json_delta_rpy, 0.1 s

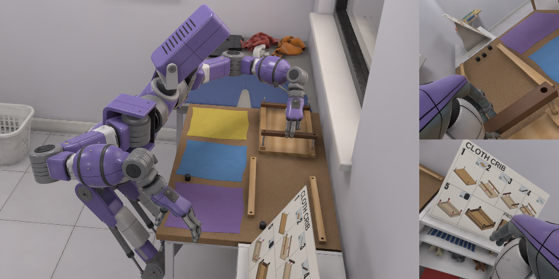R 336 -466 203, 0 0 -100, 100 0 0, 96, tips 15 -12 123, 21 106 124, 4 106 125, -13 107 122. L 489 312 106, 1 -1 -100, -25 97 -2, 19, tips 16 -30 124, 23 -64 125, 7 -64 125, -10 -42 58. Base. Camera 766 -1519 1209, -26 80 -53, 94 33 3

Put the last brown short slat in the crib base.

{"left": {"position": {"x": -0.2, "y": 0.8, "z": -1.5}, "rotation": {"roll": -0.3, "pitch": 0.0, "yaw": -0.1}, "grip": 0.04, "ring": {"ring_x": 0.0, "ring_y": 1.0, "ring_z": 0.7}}}
